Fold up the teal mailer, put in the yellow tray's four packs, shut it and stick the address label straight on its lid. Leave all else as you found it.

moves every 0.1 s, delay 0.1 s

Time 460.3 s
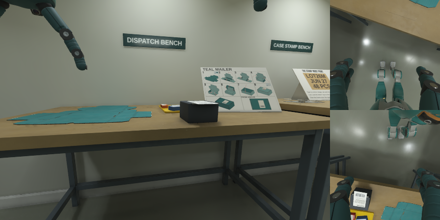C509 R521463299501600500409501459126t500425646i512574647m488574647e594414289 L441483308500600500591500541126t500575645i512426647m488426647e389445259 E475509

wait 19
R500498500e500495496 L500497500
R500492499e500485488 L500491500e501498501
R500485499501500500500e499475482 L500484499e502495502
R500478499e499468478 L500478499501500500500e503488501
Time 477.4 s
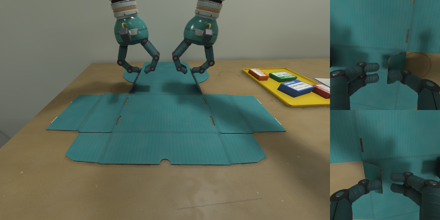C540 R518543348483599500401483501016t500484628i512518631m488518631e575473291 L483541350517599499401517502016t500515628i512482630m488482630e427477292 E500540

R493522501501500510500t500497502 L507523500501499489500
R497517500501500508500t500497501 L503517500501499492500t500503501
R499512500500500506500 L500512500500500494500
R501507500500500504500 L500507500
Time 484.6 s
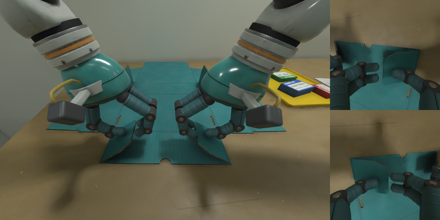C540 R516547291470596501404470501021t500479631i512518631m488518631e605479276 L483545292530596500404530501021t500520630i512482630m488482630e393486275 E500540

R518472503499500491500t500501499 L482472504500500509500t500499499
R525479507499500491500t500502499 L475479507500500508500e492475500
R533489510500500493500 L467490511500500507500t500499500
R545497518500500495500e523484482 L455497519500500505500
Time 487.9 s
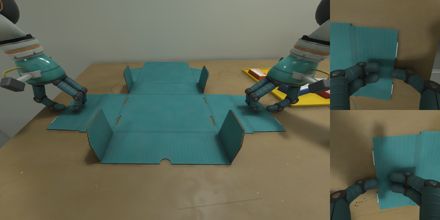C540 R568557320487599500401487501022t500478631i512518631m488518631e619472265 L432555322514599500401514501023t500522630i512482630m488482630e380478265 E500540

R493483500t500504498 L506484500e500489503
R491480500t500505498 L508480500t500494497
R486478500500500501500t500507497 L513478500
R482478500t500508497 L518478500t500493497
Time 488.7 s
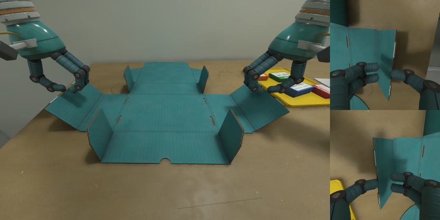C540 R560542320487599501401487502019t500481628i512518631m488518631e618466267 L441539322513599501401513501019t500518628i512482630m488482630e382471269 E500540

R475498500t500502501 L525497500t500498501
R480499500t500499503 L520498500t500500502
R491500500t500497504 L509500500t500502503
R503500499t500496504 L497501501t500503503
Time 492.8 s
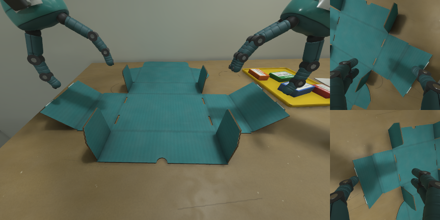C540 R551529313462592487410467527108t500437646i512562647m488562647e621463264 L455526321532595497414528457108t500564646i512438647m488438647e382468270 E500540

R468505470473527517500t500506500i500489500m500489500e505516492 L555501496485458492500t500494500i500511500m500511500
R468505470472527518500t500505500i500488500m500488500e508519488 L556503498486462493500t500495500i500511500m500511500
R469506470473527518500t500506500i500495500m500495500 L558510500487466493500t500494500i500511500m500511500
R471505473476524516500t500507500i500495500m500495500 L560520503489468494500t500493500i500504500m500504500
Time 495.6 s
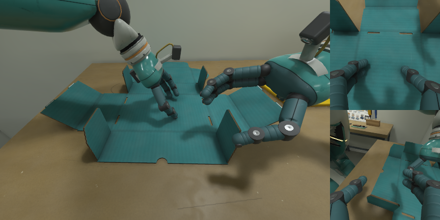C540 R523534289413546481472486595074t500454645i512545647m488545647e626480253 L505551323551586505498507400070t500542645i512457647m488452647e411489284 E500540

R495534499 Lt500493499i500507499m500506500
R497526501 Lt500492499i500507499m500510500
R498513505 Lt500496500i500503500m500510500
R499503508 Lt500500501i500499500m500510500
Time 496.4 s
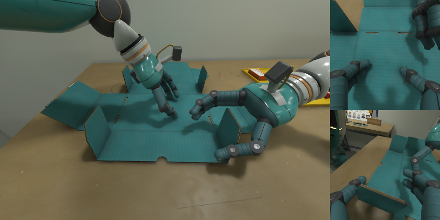C540 R520545291411541478469484594076t500452645i512545647m488545647e621491256 L505551322551586505498507400065t500539644i512461646m488452646e411489284 E500540

R501480515507496518500t500503501e492526492 Lt500503501m500504501
R503479518508499519500t500505501e490534486 Lt500503501
R504481521509502519500e489535485 Lm500503501
R505483524510506517500t500507500e488533484 Lt500503501
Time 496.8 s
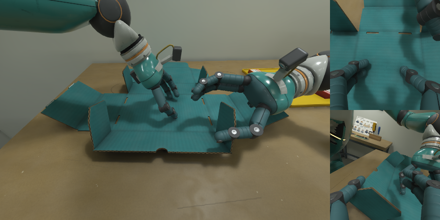C540 R520536297405520478472467590077t500450646i512545647m488545647e618501253 L505551323551586505498508400066t500540644i512459646m488453646e411490284 E500540

R507486525509510514500t500507500e488531482
R508490526510511510500t500507500e488527482 Lt500504501
R507496525510511506500e490520488 Li500499500
R505499525509510502500
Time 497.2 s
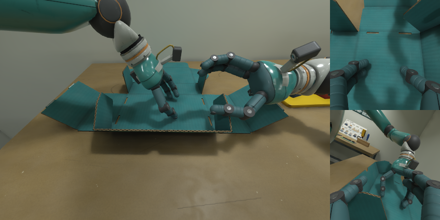C540 R522530306400505492491451587072t500455646i512545647m488545647e614514245 L505551323551586506498508400067t500540644i512459646m488453646e411490284 E500540

R504501523508509498500
R502503521507506496500
R501505519507502495500t500499500
R499507517506499495500t500498500
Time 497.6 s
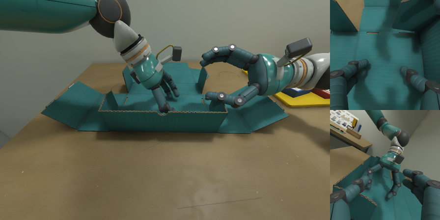C540 R524530315400508504498443582069t500458646i512545647m488545647e612515245 L505551323551586506498508400067t500540644i512458646m488453646e411490284 E500540

R498507514506498495500t500497500
R498506510505498496500t500496500
Rt500495500
Rt500494500
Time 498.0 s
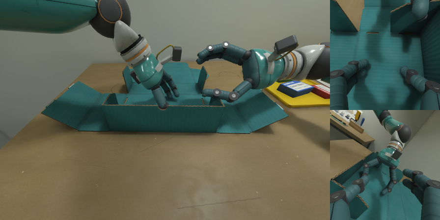C540 R523530320401514502492439579069t500458646i512545647m488545647e610513251 L505551323551586506498508400067t500540644i512458646m488453646e411490284 E500540

R501507502
Rt500494499
R501508500t500493499 L498500499
R501509498 L499479500500500501500
R501509497t500492499 L501457502
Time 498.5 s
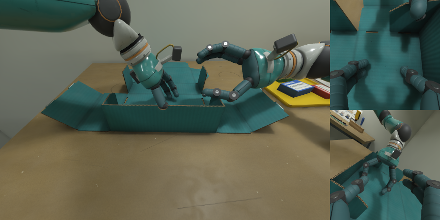C540 R523530319401514502493439579070t500457645i512545647m488545647e610513251 L505550322550586505498507400068t500542645i512458646m488454647e411489284 E500540

Rt500491500 L502448502501500499500i500499501m500503500
R500509497t500490500 L498456494499500503500m500502500e496471506
Rt500489499 L492469483497500510500t500501500
Rt500489499 L490484474496500514500
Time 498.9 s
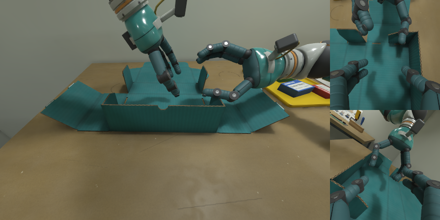C540 R523530319401515502492439579070t500457646i512545647m488545647e611513250 L504530320548588505498507400069t500543645i512457647m488457647e409479286 E500540

Rt500488499 L493500467496500515500
Rt500488499 L497514472497500512500
Rt500487499 L499524485498500507500
L500533495
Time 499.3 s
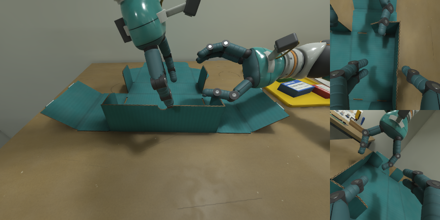C540 R523530319401515502492439579071t500456646i512545647m488545647e611513251 L501532308530595501497502400070t500544645i512457647m488457647e411472288 E500540

Rt500487499 L500540499
R501502497 L500539500e503519497
R502488497t500487498 L500534501
R502478499500500501500 L500524502
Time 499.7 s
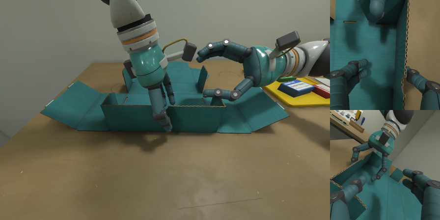C540 R523529319401515501492439579077t500450646i512545647m488545647e611512250 L501547308529596500497501400070t500544645i512457647m488457647e413480287 E500540

R502476503t500496499 L500519501
R501486508497501500500t500506501 L499515502
R500498514492503498500t500510501e501490510 L498515501
R500505521488506496500t500509501 Lt500499501
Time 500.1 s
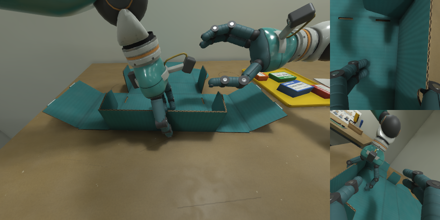C540 R524521321401516502492441581081t500446645i512545647m488545647e613509252 L501551309529596503498503400070t500545645i512457647m488458645e414483287 E500540

R501508528484509494500
R500509533480511492500 Lt500498501
R500511536477512491500 Lm500498503
R500512537477513491500
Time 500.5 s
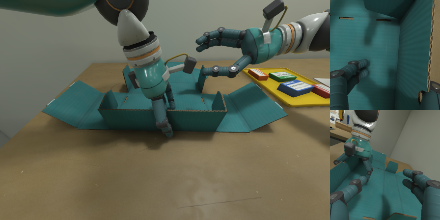C540 R524524333404527510500464593074t500453645i512545647m488545647e612503259 L502551309528596504498504400070t500545646i512457647m488458645e414483288 E500540

R500512536478513491500 Lt500498500m500497504
R500512533480512491500 Lt500498500
R500511529483510493500e485482521
R500509520488507495500 Lt500498500m500496503
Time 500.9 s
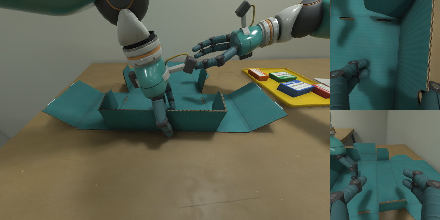C540 R524530347411543515514494599074t500453645i512545647m488545647e606496269 L502551309528596504498505400069t500544646i512457647m488459646e414483288 E500540

Lm500495503
hold
Lm500494503
hold
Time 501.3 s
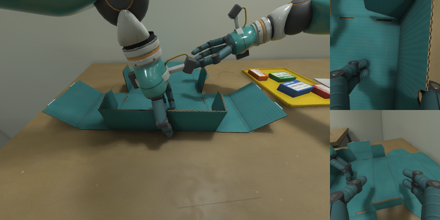C540 R524532350413546516519501598074t500453645i512545647m488545647e603493273 L501551309528596505498505400068t500544646i512457647m488459646e414483288 E500540

R500501502 Lm500493503
R500504503 Lm500493502
R497518503
R495533503499501500500 Lt500499500m500492502
R495538503
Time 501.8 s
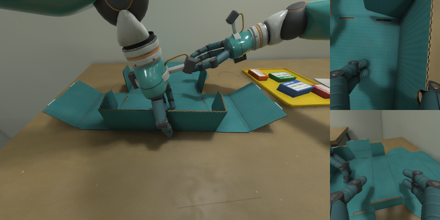C540 R524536351413546516519501598074t500453645i512545647m488545647e602494273 L501551309528596505498505400068t500543646i512457647m488459647e414483288 E500540

R495534503 Lm500492502
R497521500
R499509496 Lt500500499m500491502
R499501494500501501500
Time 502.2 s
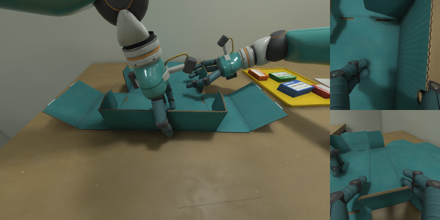C540 R522548351413546517519501598074t500453645i512545647m488545647e596501273 L501551309528596505498505400068t500543646i512457647m488458647e414483287 E500540

R499498493500502503500
R499494494501505507500 Lm500490502
R498489494501506511500 Lt500500501
R498486491500505514500e512513482
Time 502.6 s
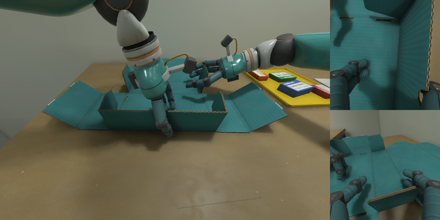C540 R521545348411540521524502597076t500453645i512545647m488548646e600503269 L501551309528596505498505400069t500544645i512457647m488458647e414483287 E500540

R499484488499504517500m500496500e510516480
R500484485498502518500m500494500 Lm500489502
R501485482497499519500m500493501
R503488479496495518500m500491501e495523482 Lm500489501
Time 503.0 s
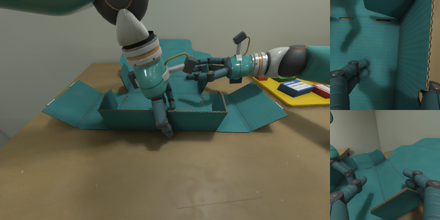C540 R521537343405518525527509596077t500453645i512545647m488550646e604510261 L501551309528596505498505400070t500545645i512457647m488458647e414483287 E500540

R504491477495492515500m500490501e491522485 Lt500498500
R505496476494490510500m500488501e493515489 Lm500488501
R504501477493490506500m500488501e499507493
R503505478493491503500m500488501
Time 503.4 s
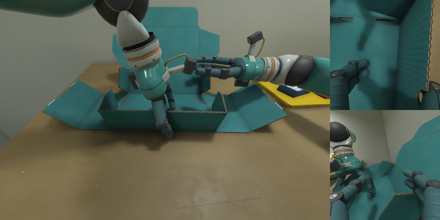C540 R523531334401501513513517598076t500453645i512545647m488548646e601517256 L501552309528596504498505400070t500544645i512457647m488457646e414483287 E500540

R502507479493492502500
R501510481493495500500 Lm500489502
R499512484493498498500m500496500 Lt500499501
R499513488493500497500m500500499
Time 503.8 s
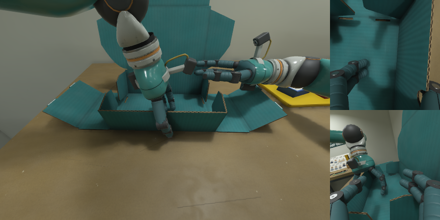C540 R524531325400501503504522598070t500453645i512545647m488537647e603517254 L502551309528596504498505400070t500544645i512457647m488456646e414483288 E500540

R499513491493500497500m500504499
R500512496m500508500
Rm500511500 Lm500490503
Rm500511500
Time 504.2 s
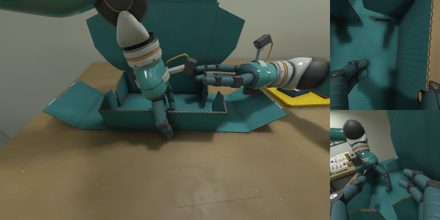C540 R523532322400505503505525597070t500453645i512545647m488536647e607517251 L502551309528596504498505400070t500544646i512457647m488456646e414483288 E500540

Rm500512500 Lt500498500
R501511501497500500500m500513499 Lm500490502
R501514500506500500500m500513499
R501518499515500501500m500513499 Lt500499500
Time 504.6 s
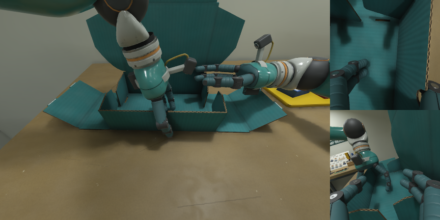C540 R523532321400505503504522597072t500453645i512545647m488540647e607517251 L502551309528596505498506400069t500544646i512457647m488457647e414483288 E500540

R501519499519499501500m500513499 Lt500499499
R501519500517499501500m500512499
R501518502510500501500m500510499
R500519503504501500500 L498510502t500504500i500497500m500487501
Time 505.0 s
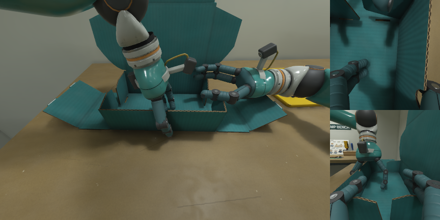C540 R523535320400503504504493600076t500454645i512545647m488550646e604521249 L501551309528596505498506400068t500543645i512457647m488457647e414483288 E500540

R497519502501502500500t500499500m500502499 L498491501496501500500t500505500m500485501
R494519502m500499500 L498468501497500500500t500504500
R493518501499502500500t500496500m500497500e494506498 L499447502499499499500m500498499
R493518500498502501500m500496500e494506497 L497444501501500500500m500507499e493466503
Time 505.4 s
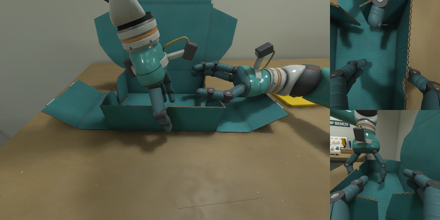C540 R520535322400504506505489599075t500457646i512545647m488553646e603521249 L501542308529596504498504400080t500547645i512455647m488444648e413480288 E500540

Rt500496500m500494501 L489457504503504500500m500509499e487471499
R499517498t500496500m500494501 L476470509504510499500t500496500i500503499m500500499
Rm500493501 L453479516507520498500m500504500
Rt500496499 L434483522510529498500t500497501i500503500m500504500
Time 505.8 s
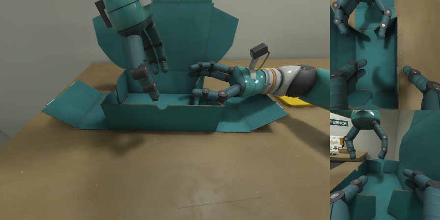C540 R519536322400503507506489599075t500455646i512545647m488549646e602521249 L493525310530595506488510401075t500545645i512456647m488451647e406468287 E500540

Rt500500499i500498500m500497500 L428488522511534498500t500499500
Rt500507499i500494500m500495500 L430492522511535498500m500505500
Rt500510500i500492500m500492500 L436495519511535498500t500498500i500502500m500501500
Rt500505500i500496500m500493500 L443499515512536499500t500499500i500501500
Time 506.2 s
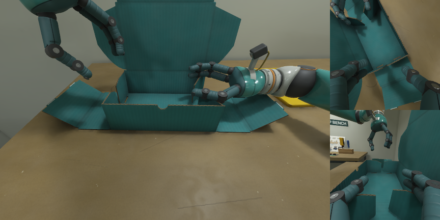C540 R519536322400503507506489599067t500459645i512541647m488545646e602521249 L463519319536593506445527421069t500543645i512458647m488456647e385464273 E500540

Rt500499500i500501500m500497500 L450504510512538499500t500500501i500499500m500502500
Rt500495500i500503500m500501500 L458512507513540498500t500501500i500499500e486503483
Rt500494500i500504500m500502500 L466518505514539497500
Rm500502500 L472522504512535498500
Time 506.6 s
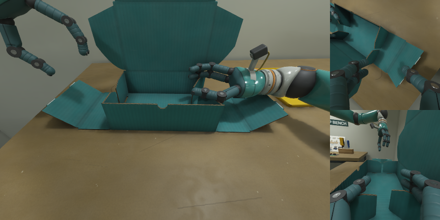C540 R519536322400503507507489599062t500461645i512540647m488541647e602522249 L443521323542591502414540469068t500543646i512458647m488457647e376465263 E500540

Rt500495500i500503500m500502500 L478525503509527499500
L485529502505515499500
Rt500496500 L490532501
Rm500501500 L494532501
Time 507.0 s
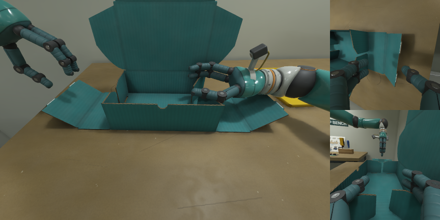C540 R518536322400503507507489599067t500459646i512543647m488543647e602522249 L434532324544590499410544503068t500543646i512458647m488458647e374470260 E500540

L497528501500500501500
Rm500501500 L499516501
Rt500497500 L500505501
Ri500501500
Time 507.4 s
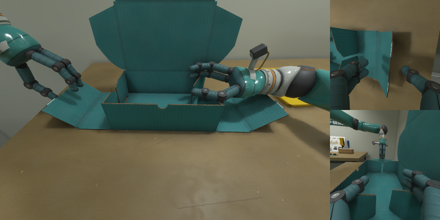C540 R518536322400503507506489599068t500458646i512544647m488544647e602522249 L433540324544590499410544503068t500543646i512458647m488458647e374475260 E500540

hold
Rt500497500
hold
L501502502
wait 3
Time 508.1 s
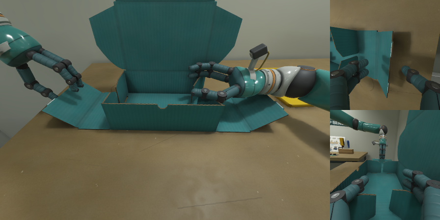C540 R518536322400503507507489599070t500457646i512544647m488544647e602522249 L433541324543590499410544503068t500543646i512458647m488458647e374475260 E500540

L502506502499500489500t500502500i500498500m500498500
R502516497t500497500i500501500m500501500 L505511502499500478500t500504500i500496500m500496500
Rt500496500i500502500m500502500 L511510501499500474500
R502516497t500495500m500502500 L518504501500500475500t500504500i500496500m500496500e504525495
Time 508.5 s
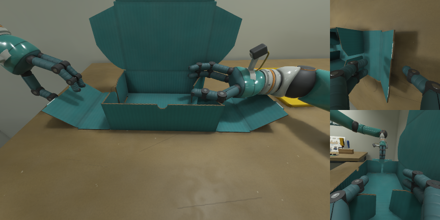C540 R518536322400503507507489599070t500457646i512544647m488545647e602522249 L435543324561579498421561502073t500546646i512456647m488456647e374480258 E500540

R503516497i500502500m500502500 L524500501500500478500i500497500e506522497
Rt500495499 L526497501500499483500t500504500i500496500m500496500e507519499
Rt500494499 L521489500499500489500e503509500
Rt500494499 L516477501500500495500e499496501
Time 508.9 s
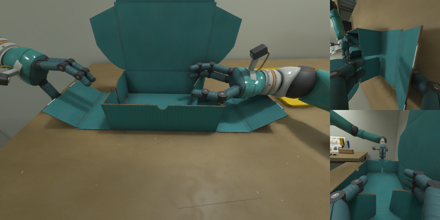C540 R518536322400503507507490599074t500455646i512546647m488547647e602522249 L445542324581558498442581502081t500550646i512452647m488452647e376490257 E500540

Rt500494499 L518467501e497487502
Rt500494499 L524459501500500499500e497482505
L532463501t500498500
L537469501t500497500
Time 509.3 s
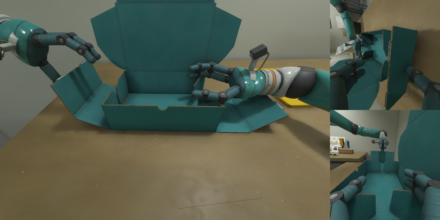C540 R518536322400503507507490599077t500453645i512546647m488547647e602522249 L454527324583556498444583502085t500553645i512451647m488451647e376485257 E500540

L532480501t500497500
L519492501t500497500
L493505501
Rm500499500 L471517502t500500501i500497500m500498500
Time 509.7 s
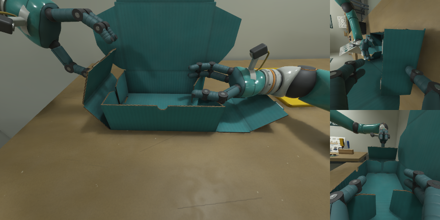C540 R518536322400503507507490599077t500452645i512546647m488547647e602522249 L464520324583556497444583502084t500552645i512451647m488450647e378483262 E500540

L461536502500500498500
L465549501500500496500t500503501i500496500m500496500e500522489
L487545500499500495500t500503500i500498500
L510529500499500495500t500504500i500497500m500496500
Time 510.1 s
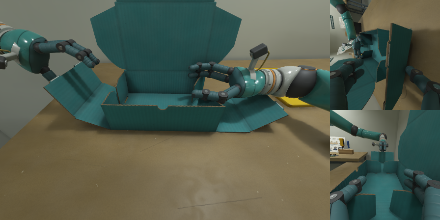C540 R518536322400503507507490599077t500452645i512546647m488547647e602522249 L449535324585553497447585502088t500553646i512447647m488448647e376489257 E500540

L517509500500500496500
L513494501500500496500t500504500i500497500m500497500
Rm500499500 L510481502500500493500t500504500i500496500m500497500
L511475501500500489500m500497500
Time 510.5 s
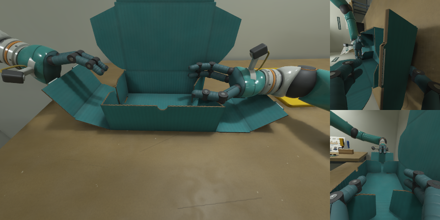C540 R518536322400503507507490599077t500452645i512546647m488547647e602522249 L455537324589546497454589502095t500557646i512445647m488444647e379494257 E500540

Rt500496500 L512476501499499486500t500502500i500497500m500497500
L513480501499500483500t500499500i500500499m500500499
Rm500498500 L513488501500500484500i500501500
L514495501500500487500t500496500i500503500m500503500e512522497
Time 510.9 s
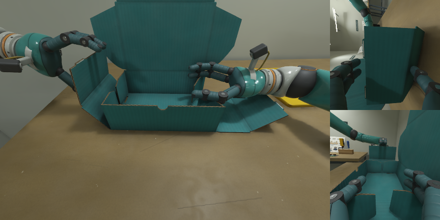C540 R518536322400503507507490599078t500451646i512546647m488547647e602522249 L460527324596526497474596501102t500562646i512442647m488443647e380498256 E500540

L512501501499500493500t500493501e510517498
L510505501t500490501i500505501m500504501e506509500
Rm500499500 L508507501500500501500t500490501i500505501m500504501e503502501
L506509500500500503500t500492500i500505500m500504500
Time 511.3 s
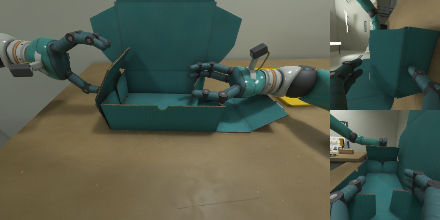C540 R518536322400503507507490599078t500452646i512546647m488546647e602521249 L465527324598518497482598501092t500555646i512446647m488446647e384505256 E500540

Rt500497500 L504506501t500493500i500505500m500504500
L502504501t500493500i500505500m500505500
Rt500498499 Lt500493500i500506500m500507500
Rt500498499 Lt500491500i500507500m500508500
